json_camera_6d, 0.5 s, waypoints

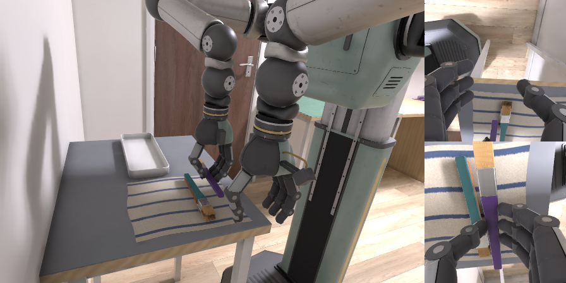R -5 79 665, -8 93 37, 94 -5 34, 12, tips 0 -18 145, 23 12 147, 0 11 147, -23 11 147. L 81 126 469, -9 93 37, -93 5 -37, 56, tips 0 38 145, 23 -36 147, 0 -36 147, -23 -36 147. Base. Camera 380, 9 -93 -36
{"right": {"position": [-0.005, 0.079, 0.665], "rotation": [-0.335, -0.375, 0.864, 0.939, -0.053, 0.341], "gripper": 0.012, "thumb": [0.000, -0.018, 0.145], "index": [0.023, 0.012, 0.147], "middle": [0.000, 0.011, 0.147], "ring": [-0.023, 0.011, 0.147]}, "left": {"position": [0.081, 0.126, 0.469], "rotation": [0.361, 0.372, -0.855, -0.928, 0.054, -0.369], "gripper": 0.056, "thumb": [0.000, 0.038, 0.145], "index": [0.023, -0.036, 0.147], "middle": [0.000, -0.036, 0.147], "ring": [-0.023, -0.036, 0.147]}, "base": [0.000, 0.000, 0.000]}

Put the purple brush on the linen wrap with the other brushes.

{"right": {"position": [-0.001, 0.089, 0.654], "rotation": [-0.360, -0.369, 0.857, 0.929, -0.058, 0.365], "gripper": 0.000, "thumb": [0.000, -0.010, 0.142], "index": [0.023, 0.008, 0.145], "middle": [0.000, 0.006, 0.145], "ring": [-0.023, 0.007, 0.145]}, "left": {"position": [0.081, 0.125, 0.469], "rotation": [0.362, 0.373, -0.855, -0.928, 0.053, -0.369], "gripper": 0.056, "thumb": [0.000, 0.037, 0.145], "index": [0.023, -0.036, 0.147], "middle": [0.000, -0.036, 0.147], "ring": [-0.023, -0.036, 0.147]}, "base": [0.000, 0.000, 0.000]}
